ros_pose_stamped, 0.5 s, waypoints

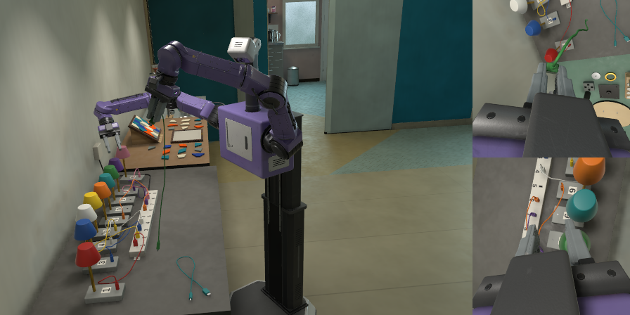R 527 -466 1117, 6 64 -77, 99 -15 -5, 40. L 551 152 1407, 31 -26 -92, -45 81 -38, 16. Base. Camera 1034 1407 1757, -50 -79 -36, -84 55 -4
right_pose: {position: {x: 0.5274, y: -0.4658, z: 1.1168}, orientation: {x: -0.719, y: -0.605, z: -0.243, w: 0.241}}
right_gripper: {position: 0.0400}
left_pose: {position: {x: 0.5509, y: 0.1515, z: 1.4065}, orientation: {x: -0.262, y: 0.943, z: -0.169, w: 0.116}}
left_gripper: {position: 0.0157}
base: {forward: 0.0000, left: 0.0000, turn_left: 0.000}

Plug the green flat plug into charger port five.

right_pose: {position: {x: 0.5274, y: -0.4657, z: 1.1169}, orientation: {x: -0.719, y: -0.605, z: -0.243, w: 0.241}}
left_pose: {position: {x: 0.5508, y: 0.1515, z: 1.4066}, orientation: {x: -0.262, y: 0.943, z: -0.170, w: 0.116}}
left_gripper: {position: 0.0001}
